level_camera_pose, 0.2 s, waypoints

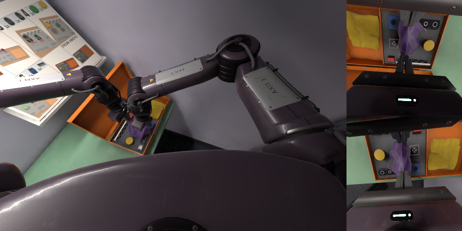R -158 566 245, -19 98 7, 34 0 94, 2. L -245 567 278, 6 100 -2, -34 0 -94, 2. Base. Head -6 62. Camera 713, 0 88 47, 100 0 0
R460642311481598507534500594002 L439642320506600498466500406002 B500500500 E500500

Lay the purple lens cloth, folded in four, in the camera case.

R463641318481598507534500594002 L441641326506600498466500406003
